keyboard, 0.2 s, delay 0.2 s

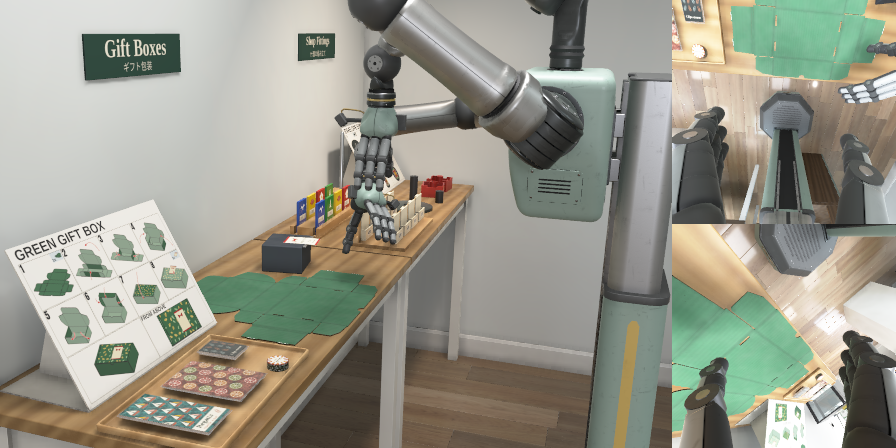R 80 502 1756, -4 84 -53, 61 -40 -68, 126, tips 0 -75 145, 23 74 147, 0 74 147, -23 74 147. L 95 299 1548, 0 100 0, 33 0 94, 126, tips 0 76 145, 23 -74 147, 0 -74 147, -23 -74 147. Base. Camera 1408, 0 25 97, 100 -2 0

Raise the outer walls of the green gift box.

R> a9 r3 w2 i5 q7 j1
